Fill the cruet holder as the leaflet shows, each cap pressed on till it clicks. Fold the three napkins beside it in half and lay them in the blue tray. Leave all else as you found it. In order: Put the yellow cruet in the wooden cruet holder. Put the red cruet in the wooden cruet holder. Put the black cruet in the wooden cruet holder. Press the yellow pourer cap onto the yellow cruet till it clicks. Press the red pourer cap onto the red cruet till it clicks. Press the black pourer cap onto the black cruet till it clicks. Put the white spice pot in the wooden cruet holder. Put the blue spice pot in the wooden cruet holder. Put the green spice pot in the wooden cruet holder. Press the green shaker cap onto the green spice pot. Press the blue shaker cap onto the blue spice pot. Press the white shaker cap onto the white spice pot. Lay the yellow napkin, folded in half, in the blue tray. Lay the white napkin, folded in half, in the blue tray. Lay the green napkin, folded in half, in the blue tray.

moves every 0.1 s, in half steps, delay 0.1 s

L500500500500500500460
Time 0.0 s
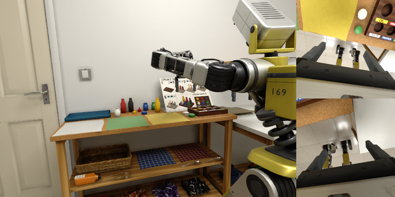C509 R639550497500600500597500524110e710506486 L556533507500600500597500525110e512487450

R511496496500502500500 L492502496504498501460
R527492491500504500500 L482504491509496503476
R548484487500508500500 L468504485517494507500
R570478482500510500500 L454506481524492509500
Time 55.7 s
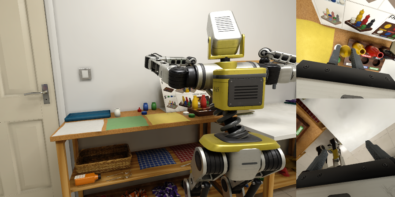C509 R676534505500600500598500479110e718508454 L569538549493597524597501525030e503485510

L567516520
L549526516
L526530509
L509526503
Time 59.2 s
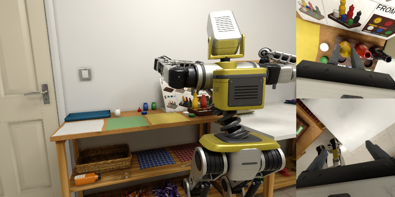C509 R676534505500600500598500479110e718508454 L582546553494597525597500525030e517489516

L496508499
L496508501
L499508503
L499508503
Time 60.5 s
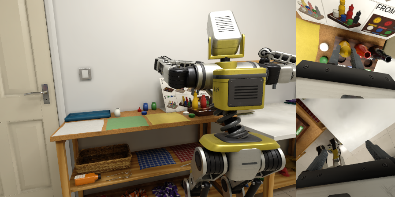C509 R676534505500600500598500479110e718508454 L582546553493597525597500525030e518489516

L499508496
hold
L497508497
L496508499
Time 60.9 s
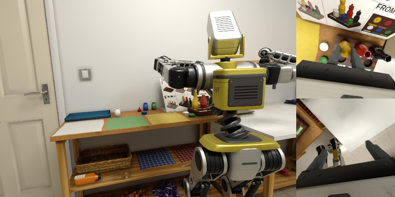C509 R676534505500600500598500479110e718508454 L582545553494597525597500525030e517489516

L494508500
hold
L496508499
L496508499
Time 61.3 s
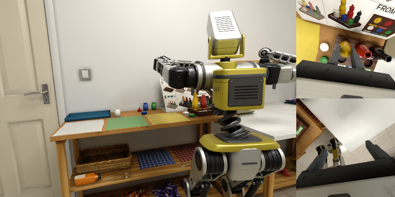C509 R676534505500600500598500479110e718508454 L582545553494597526597499525030e517489516

L494510502
hold
L497508503
L497508503
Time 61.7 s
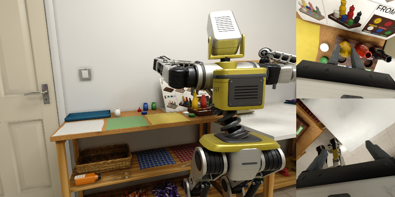C509 R676534505500600500598500479110e718508454 L581545553495597526597499525030e516489516

L497510503
L497510503
L499508504
hold
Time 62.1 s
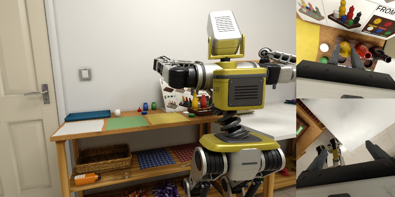C509 R676534505500600500598500479110e718508454 L582545554494597525597499525030e517489516

L501510502
L503508501
hold
L503508503
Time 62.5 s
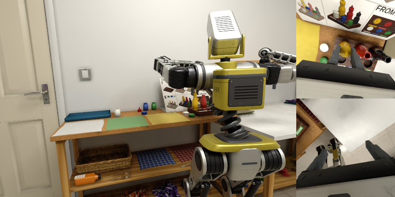C509 R676534505500600500598500479110e718508454 L582545554494597525597500525030e517489516

hold
L503508501
L504508499
L503508497
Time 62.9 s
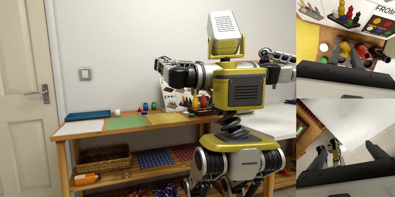C509 R676534505500600500598500479110e718508454 L582546554493597525597500525030e518489516

L503508497
hold
L499508498
L499508496
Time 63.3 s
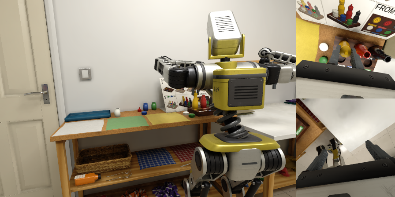C509 R676534505500600500598500479110e718508454 L583546553493597525597500525030e518489516

hold
hold
L499508496
L496508495
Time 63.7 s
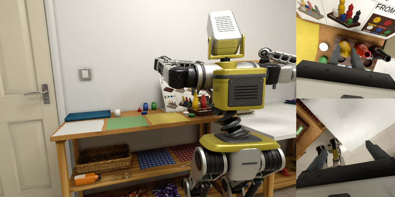C509 R676534505500600500598500479110e718508454 L583545553494597525597499525030e518489516

L495508497
L495508497
L496508499
L496508499
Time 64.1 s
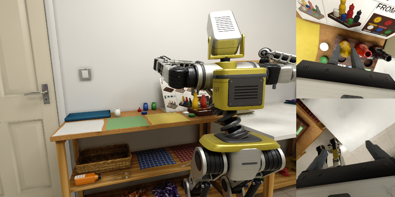C509 R676534505500600500598500479110e718508454 L582545552494597526597499525030e517489516

L494508500
L494510500
L496510501
L496508501
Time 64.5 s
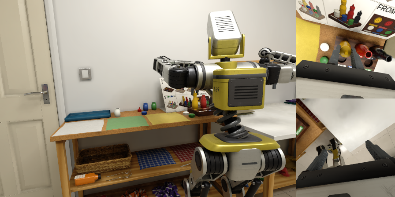C509 R676534505500600500598500479110e718508454 L581545553494596526597499525030e516489516

L496508501
hold
L496510501
L497510503
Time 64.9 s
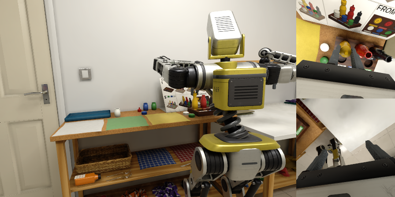C509 R676534505500600500598500479110e718508454 L581545553494597526597499525030e516489516

L497508503
L497508503
hold
L499510503
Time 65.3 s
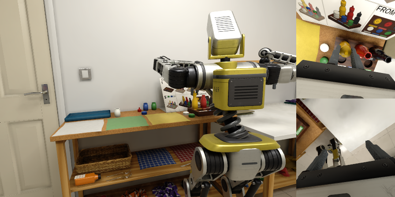C509 R676534505500600500598500479110e718508454 L581545554494597525597499525030e516489516

hold
L501508502
L501508504
hold
